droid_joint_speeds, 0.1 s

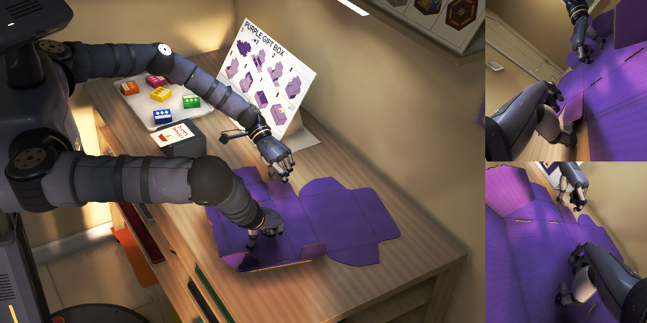R joints 98 20 -145 94 19 -15 97, 544 -77 -1, 2 0 -100, 74 68 1, 28, tips 16 17 107, 16 76 108, 7 43 74, -10 40 66, -21 39 60. L joints 72 31 -111 54 5 40 56, 646 119 16, 28 -40 -87, -18 87 -46, 30, tips 16 -15 107, 16 -77 108, 6 -44 74, -10 -40 66, -22 -39 60. Torso joints 706. Base. Camera 264 -1206 1178, 16 77 -62, 98 -20 0

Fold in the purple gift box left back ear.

[0.00, 0.00, 0.00, 0.01, 0.00, -0.01, 0.00, 0.61, 0.000, 0.000, 0.000, 0.000, 0.000, 0.000, 0.000, 0.000, 0.000, 0.000, 0.000, 0.000, 0.000, 0.000, 0.000, 0.06, 0.05, -0.02, 0.09, -0.01, -0.03, 0.04, 0.73, 0.000, 0.000, 0.000, 0.000, 0.000, 0.000, 0.000, 0.000, 0.000, 0.000, 0.000, 0.000, 0.000, 0.000, 0.000, 0.000, 0.000, 0.000, -0.01]
